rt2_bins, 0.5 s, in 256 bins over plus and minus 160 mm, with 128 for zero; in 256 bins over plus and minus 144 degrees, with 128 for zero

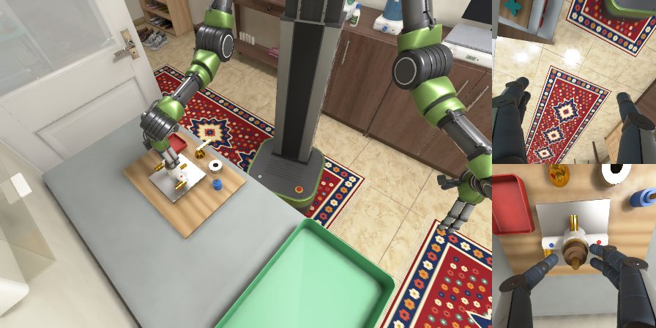R 611 -310 138, 0 0 -100, 30 96 0, 47, tips 0 -33 146, 12 31 147, -12 31 146. L 442 593 139, 0 0 -100, -100 0 0, 126, tips 0 75 145, 12 -74 147, -12 -74 147. Base. Camera 973 209 828, -53 -28 -80, -41 91 -5

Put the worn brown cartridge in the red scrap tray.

0 128 128 127 128 128 127 218 128 139 126 128 119 127 128 120 127 128 128 128 128 128 128 0 128 128 128 128 128 128 128 128 128 128 128 128
